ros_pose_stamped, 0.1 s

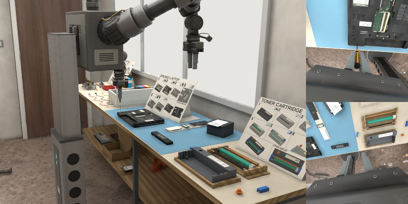R 449 -291 1242, 0 0 -100, -1 -100 0, 30. L 362 424 955, 1 1 -100, -21 -98 -1, 14. Base. Camera -498 -1609 1457, 47 85 -24, 88 -48 0
right_pose: {position: {x: 0.4488, y: -0.2908, z: 1.2417}, orientation: {x: 1.000, y: -0.003, z: 0.001, w: 0.000}}
right_gripper: {position: 0.0299}
left_pose: {position: {x: 0.3622, y: 0.4242, z: 0.9546}, orientation: {x: -0.995, y: 0.103, z: -0.004, w: 0.004}}
left_gripper: {position: 0.0136}
base: {forward: 0.0000, left: 0.0000, turn_left: 0.000}

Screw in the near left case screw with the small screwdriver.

right_pose: {position: {x: 0.4492, y: -0.2906, z: 1.2415}, orientation: {x: 1.000, y: -0.003, z: 0.001, w: 0.000}}
left_pose: {position: {x: 0.3621, y: 0.4257, z: 0.9525}, orientation: {x: -0.929, y: 0.369, z: 0.001, w: 0.000}}
left_gripper: {position: 0.0000}
